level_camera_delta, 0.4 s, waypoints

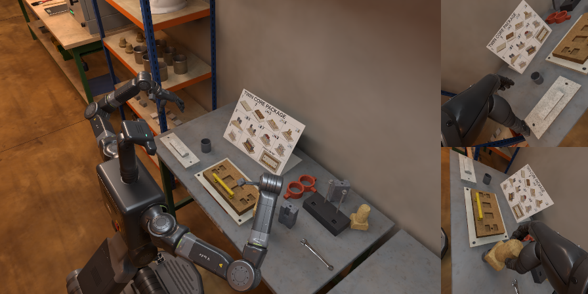R 164 1083 857, 0 100 0, 13 0 99, 39, tips 15 19 124, 24 73 126, 6 74 125, -10 42 56, -22 41 51. L -254 1087 1400, 0 100 0, -96 0 -28, 96, tips 15 12 123, 21 -106 124, 4 -106 125, -13 -107 122, -28 -104 102. Base. Camera 2185, 0 69 72, 100 0 0

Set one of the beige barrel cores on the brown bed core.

R436480641501546500485t501521496i499489498m500489497r500499500l500500500 L500500501500500500500 B500500500
